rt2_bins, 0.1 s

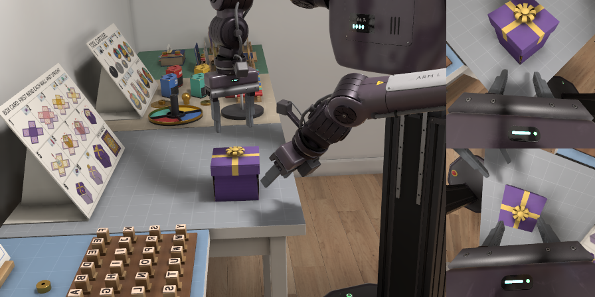R 368 -211 168, 0 0 -100, 91 -41 0, 66. L 371 -85 76, -2 -67 -74, -100 3 0, 50. Base. Camera 1161 619 568, -63 -69 -37, -72 69 -6

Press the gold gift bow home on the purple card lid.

0 128 128 136 128 128 128 101 128 128 128 128 128 128 138 128 128 128
